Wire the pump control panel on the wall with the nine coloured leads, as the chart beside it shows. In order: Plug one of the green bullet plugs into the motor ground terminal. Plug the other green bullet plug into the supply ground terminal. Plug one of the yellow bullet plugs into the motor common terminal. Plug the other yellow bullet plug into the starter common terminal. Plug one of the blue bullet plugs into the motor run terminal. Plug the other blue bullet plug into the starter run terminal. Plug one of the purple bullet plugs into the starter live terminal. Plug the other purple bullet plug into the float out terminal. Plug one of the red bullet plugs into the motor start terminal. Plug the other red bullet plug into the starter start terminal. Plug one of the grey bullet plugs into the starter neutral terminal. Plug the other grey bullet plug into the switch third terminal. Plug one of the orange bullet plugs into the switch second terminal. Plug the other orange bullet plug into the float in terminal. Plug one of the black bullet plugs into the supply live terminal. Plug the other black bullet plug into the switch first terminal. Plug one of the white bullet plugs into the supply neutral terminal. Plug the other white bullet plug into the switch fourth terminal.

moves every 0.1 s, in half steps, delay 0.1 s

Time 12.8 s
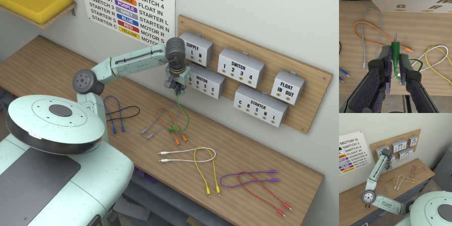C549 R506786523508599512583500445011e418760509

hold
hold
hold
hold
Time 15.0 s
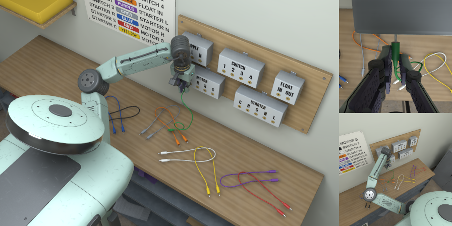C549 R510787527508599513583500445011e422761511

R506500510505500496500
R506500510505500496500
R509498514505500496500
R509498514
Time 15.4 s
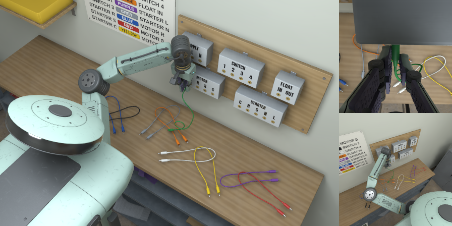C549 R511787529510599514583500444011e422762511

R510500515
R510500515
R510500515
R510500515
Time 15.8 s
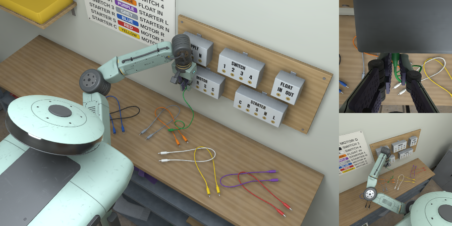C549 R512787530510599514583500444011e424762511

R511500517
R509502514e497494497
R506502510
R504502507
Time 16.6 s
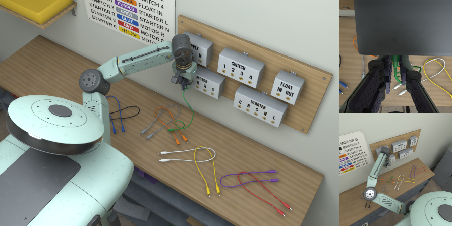C549 R512787530510598515583500444011e423761511

hold
R501502502
R499502498
hold
R497500497500500500510
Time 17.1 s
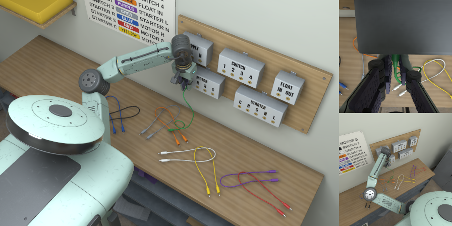C549 R512787530511598516583500445011e422761511

R497500497498500501508
hold
hold
hold
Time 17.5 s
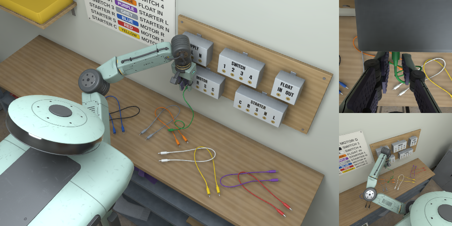C549 R512787530510598515583500445019e422761511

hold
R497492497
R495484491
R489470483
R480464473
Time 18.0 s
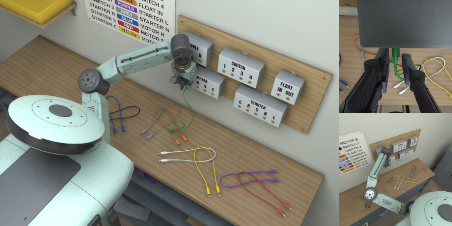C549 R511784529510598515583500444019e422760510

R460466458e464480486
R439470449499496498523e443484482
R423476449496482495500e427492478
R420486458492468491500
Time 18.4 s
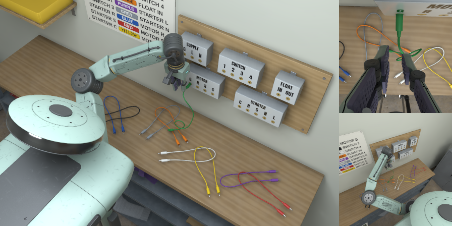C549 R501777519511598516585499447021e410757506

R424502472487452488500
R432516484481438484500
R441534495479432484500e420522470
R446548504477430482500
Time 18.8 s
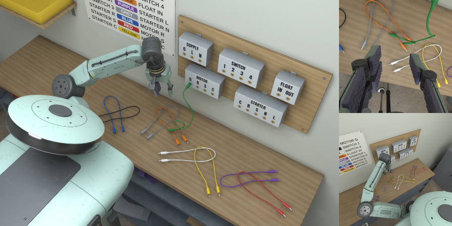C549 R485779514517598512598485484042e393761500

R452556509477432485500
R458558509476432487500
R476562509476434487500e454530476
R495566509474432488500e462524480
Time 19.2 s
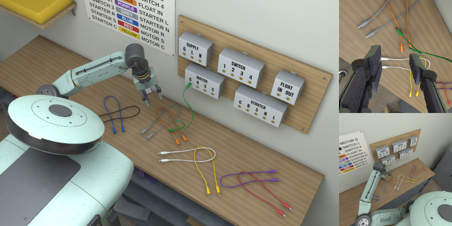C549 R476791516524597505590476537042e379768494

R511568509473434489500e479522491
R521572509471432490500e487520497
R523572509472436492500e493518501
R526572509472438492500e498520504
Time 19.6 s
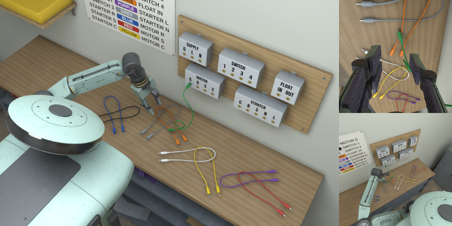C549 R478806518530595498559483579042e376772494

R532570510476448494500e506520510
R539566509482460494500e514518517
R545564507486470496500
R546556505490480498500
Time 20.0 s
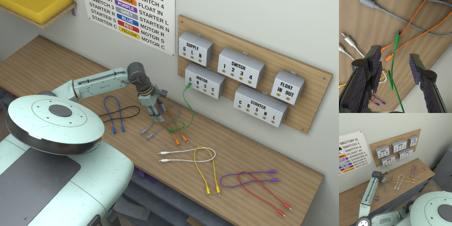C549 R486821520536593494526496596042e379777497

R538542505494486500500
R524526503497492500500
R508510501
hold
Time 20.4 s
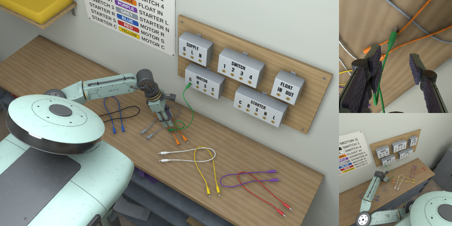C549 R493829520536593493517501599042e383779501

R500500500502500499500
hold
R502502499502502499479
R502508496507510499500
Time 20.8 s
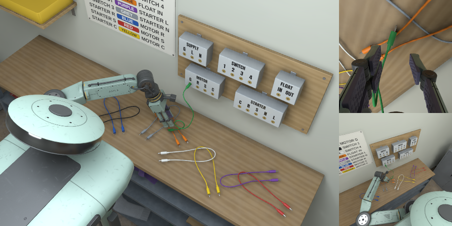C549 R493829520537593494517500599042e383779500

R504518489516518500500
R507532484524528501500
R510542481527536501500
R512542487521528500500e504510505
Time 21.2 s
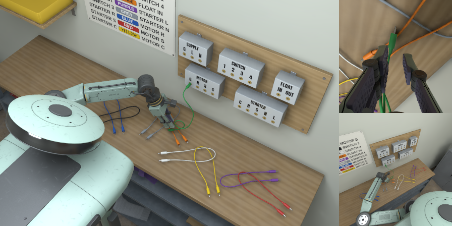C549 R494835518536593500533487593021e383781501

R512538493511514501500e505508506
R509524498504506499500e507506505
R504514499
R502506499
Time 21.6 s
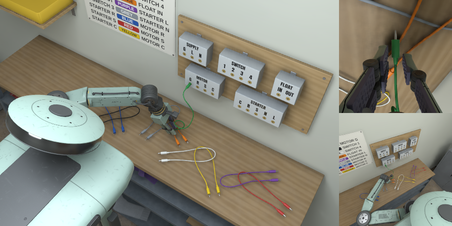C549 R496841516537593504543480588021e384783502

hold
hold
hold
R498500501500500500479
hold
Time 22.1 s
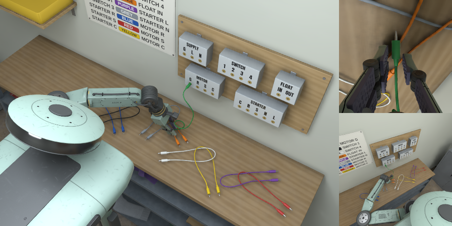C549 R496842516537593503543480588021e384783502

hold
hold
hold
hold
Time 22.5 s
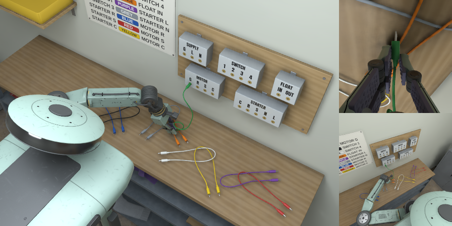C549 R496842516537593503543480588011e384783502

hold
hold
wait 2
R500488500
R496476501
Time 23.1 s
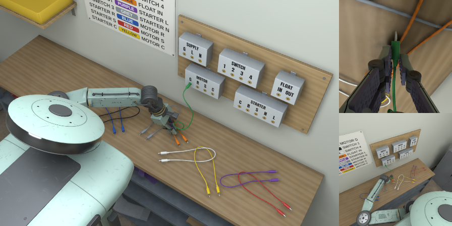C549 R496842516537593503543480588011e384783502

R484456503504508502500
R473438505508518501500
R457426510517534501500
R445422515523550502500e459486464
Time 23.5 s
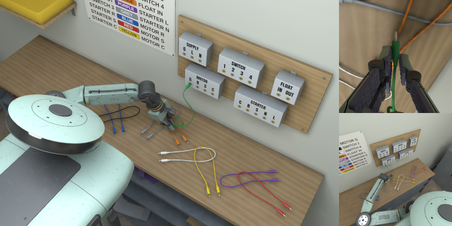C549 R492831517537593505551476583011e379779498

R442416518527560504500e463488466
R449408517532566504500e471490472
R468404511532566504500e488486486
R482396507531566505500
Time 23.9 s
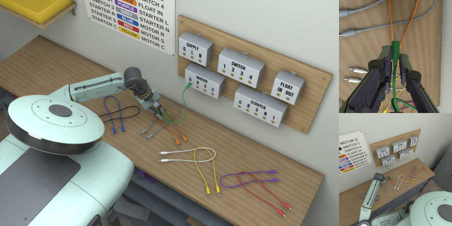C549 R481812521538592508581463546011e373777492

R491390505532566507500
R497392503532564507500e523470512
R504390499529560507500e529460512
R513392497526550507500e536456514
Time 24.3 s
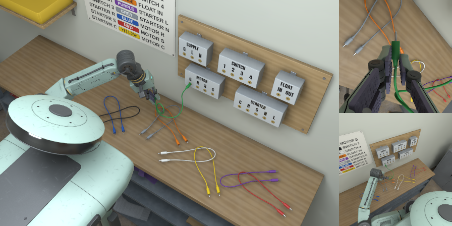C549 R479788521538592512592462494011e377771494

R525392492522540505500e547448515
R532394486517532504500e551442514
R538394483514528504500e556436511
R540400485513524503500e558438506
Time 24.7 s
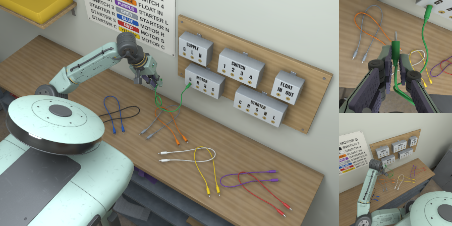C549 R484765519539591514587469463011e388758496

R540412492511520501500e559446505
R539430503510518502500e556458505
R541462523507512502500e550474510
R541494539e540490513
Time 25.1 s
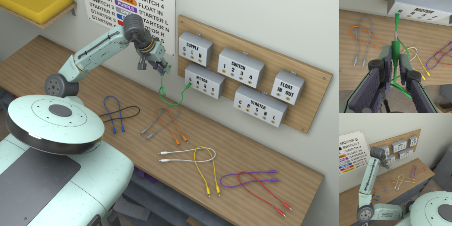C549 R492748518539591515581474448011e400749498

R536510546502502499500e530502514
R529514541
R520510530
R514506520
